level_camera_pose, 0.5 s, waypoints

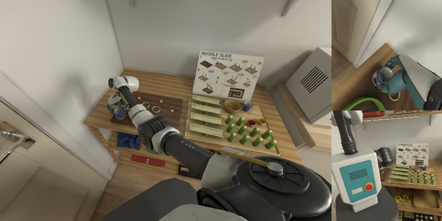R -275 586 502, 1 100 1, -100 1 2, 49, tips 15 14 125, 24 78 126, 6 77 125, -10 42 56, -22 42 51. Base. Head -29 47. Camera 1451, 1 75 66, 100 -2 0
R431646376501600501400501502049t500500500i500500500m500500500r500500500l500500500 B500500500 E500500

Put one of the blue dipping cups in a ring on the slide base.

R431646376501600501400501502064t500490500i500509500m500509500r500500501
